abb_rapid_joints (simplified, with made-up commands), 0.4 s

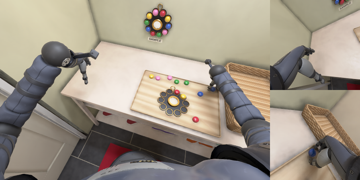R joints 19 43 -13 72 7 -83 87, 495 -580 827, 0 0 -100, 6 -100 0, 27, tips 15 18 125, 15 76 126, 7 44 74, -10 40 66, -21 40 59. L joints 43 34 -38 118 30 -98 46, 536 169 1046, 0 0 -100, -100 0 0, 96, tips 15 12 123, 21 -106 124, 4 -106 125, -13 -107 122, -28 -104 102. Torso joints 782. Camera 120 -9 1480, 55 -7 -83, -13 -99 0
T_ROB_R: MoveAbsJ [18.6,42.6,-13.0,71.7,7.3,-83.4,86.7], v10, fine, tool0;
T_ROB_R: g_MoveTo 27.0;
T_ROB_R: Set_thumb [15.3,17.8,124.6];
T_ROB_R: Set_index [15.3,76.1,125.7];
T_ROB_R: Set_middle [6.6,43.6,74.2];
T_ROB_R: Set_ring [-9.9,40.2,66.0];
T_ROB_R: Set_little [-21.3,39.6,59.2];
T_ROB_L: MoveAbsJ [42.7,34.4,-38.4,117.7,30.5,-98.1,46.3], v10, fine, tool0;
T_ROB_L: g_MoveTo 96.0;
T_ROB_L: Set_thumb [15.1,12.0,123.1];
T_ROB_L: Set_index [21.1,-105.7,124.2];
T_ROB_L: Set_middle [4.0,-106.2,125.3];
T_ROB_L: Set_ring [-12.5,-106.9,121.5];
T_ROB_L: Set_little [-28.1,-104.4,102.2];
Set_torso [781.8];

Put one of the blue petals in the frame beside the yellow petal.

T_ROB_R: MoveAbsJ [18.8,42.0,-13.3,70.4,6.9,-82.2,86.9], v20, fine, tool0;
T_ROB_R: Set_thumb [15.8,17.8,124.7];
T_ROB_R: Set_index [15.3,75.2,125.7];
T_ROB_R: Set_middle [6.6,43.5,73.8];
T_ROB_R: Set_ring [-9.9,40.1,66.0];
T_ROB_R: Set_little [-21.9,39.7,58.8];
T_ROB_L: MoveAbsJ [42.7,34.3,-38.4,117.6,30.4,-98.1,46.3], v10, fine, tool0;
